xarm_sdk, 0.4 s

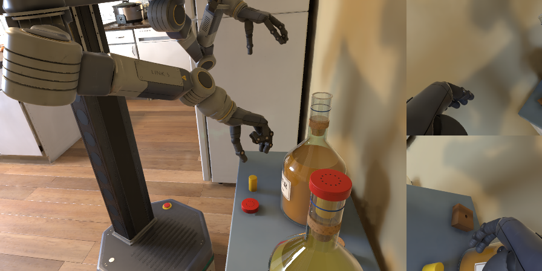R 492 3 843, 28 -8 -96, 45 89 6, 48, tips 15 15 124, 24 78 125, 6 78 125, -10 40 66, -21 38 59. L 388 321 1040, 33 -2 -94, -94 3 -33, 96, tips 15 12 123, 21 -106 124, 4 -106 125, -13 -107 122, -28 -104 102. Base. Camera 744 -550 1233, -52 70 -48, 83 55 -9
right.set_servo_cartesian([491.8, 3.0, 842.8, 176.4, 16.6, 152.2])
right.set_gripper_position(422)
right.move_thumb(14.8, 15.0, 124.4)
right.move_index(23.6, 77.6, 125.1)
right.move_middle(6.1, 77.8, 125.3)
right.move_ring(-9.7, 40.1, 66.0)
right.move_little(-21.0, 38.5, 59.2)
left.set_servo_cartesian([388.0, 320.6, 1040.3, -160.5, -0.2, -92.1])
left.set_gripper_position(850)
left.move_thumb(15.0, 12.0, 123.1)
left.move_index(21.1, -105.7, 124.2)
left.move_middle(4.0, -106.2, 125.3)
left.move_ring(-12.6, -106.9, 121.5)
left.move_little(-28.1, -104.4, 102.2)
base.move(0.0, 0.0, 0.0)

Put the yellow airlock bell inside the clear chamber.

right.set_servo_cartesian([488.6, 1.0, 800.4, 177.1, 19.1, 157.7])
right.move_thumb(14.8, 14.5, 124.4)
right.move_index(24.3, 77.2, 125.1)
right.move_middle(5.6, 78.2, 125.2)
right.move_ring(-9.8, 40.1, 65.9)
right.move_little(-20.7, 38.5, 59.2)
left.set_servo_cartesian([387.6, 320.7, 1040.1, -160.5, -0.2, -92.0])
base.move(-0.1, 0.0, 0.0)
